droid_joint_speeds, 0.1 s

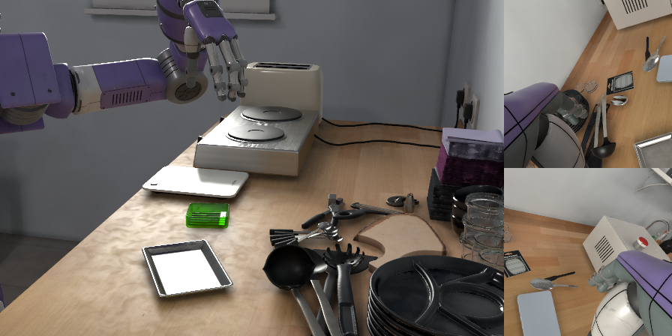R joints 158 4 -71 72 -94 109 -112, 456 72 1332, 1 0 -100, 100 0 1, 96, tips 15 -12 123, 21 106 124, 4 106 125, -13 107 122. L joints 59 88 22 111 94 -105 21, 367 418 1210, 0 0 -100, -100 0 0, 96, tips 15 12 123, 21 -106 124, 4 -106 125, -13 -107 122. Torso joints 405. Camera 1218 -45 1394, -80 52 -32, 54 84 2

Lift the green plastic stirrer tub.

[-0.15, 0.01, -0.10, -0.03, 0.04, -0.09, -0.03, 0.00, 0.000, 0.000, 0.000, 0.000, 0.000, 0.000, 0.000, 0.000, 0.000, 0.000, 0.000, 0.000, -0.23, -0.58, 0.19, 0.21, -0.44, -0.32, -0.04, 0.00, 0.000, 0.000, 0.000, 0.000, 0.000, 0.000, 0.000, 0.000, 0.000, 0.000, 0.000, 0.000, 0.099]
